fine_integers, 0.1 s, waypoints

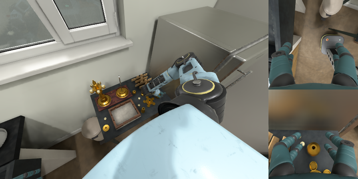R 278 -531 91, -16 -76 -63, -98 21 0, 63, tips 18 -40 131, 19 39 131, -19 39 131, -19 -39 131. L 339 393 210, 0 0 -100, 0 -100 0, 112, tips 19 66 131, 19 -66 131, -19 -66 131, -19 66 131. Base. Head -43 55. Camera 105 -49 765, 42 -39 -82, -68 -73 0
27844,-53130,9102,14785,-18340,7099,6268,1849,-3966,13095,1857,3922,13125,-1857,3937,13113,-1857,-3936,13127,33855,39303,20984,31404,0,-34,11170,1857,6612,13103,1857,-6615,13100,-1857,-6615,13100,-1857,6615,13100,0,0,0,-7484,9571

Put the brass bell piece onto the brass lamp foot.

27805,-53110,5692,14866,-18476,6946,6249,1849,-3948,13095,1857,3968,13135,-1857,3977,13113,-1857,-3981,13137,33838,39306,20998,31405,0,-17,11170,1857,6612,13103,1857,-6615,13100,-1857,-6615,13100,-1857,6615,13100,14,68,7,-7431,9589
